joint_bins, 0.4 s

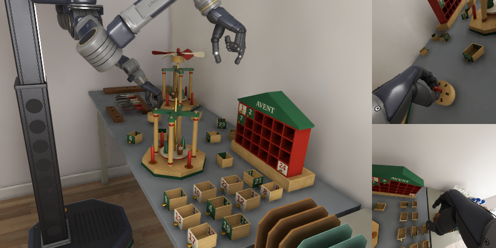R joints 89 84 -48 76 65 -91 6, 404 -622 443, 0 0 -100, 86 -50 0, 22, tips 15 21 124, 15 73 126, 7 43 74, -10 40 66, -21 39 59. L joints 48 53 -115 103 19 -49 48, 422 42 88, 3 -2 -100, -84 54 -4, 9, tips 15 -35 124, 24 -60 125, 6 -57 125, -10 -42 56, -22 -42 51. Torso joints 648. Base. Camera -63 -1313 568, 41 83 -37, 90 -43 4

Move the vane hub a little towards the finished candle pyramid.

128 128 128 128 128 128 128 60 128 128 128 128 128 128 128 128 128 128 128 128 128 128 128 129 126 128 120 126 135 127 0 128 128 128 128 128 128 128 128 128 128 128 128 128 128 128 128 128 128 128
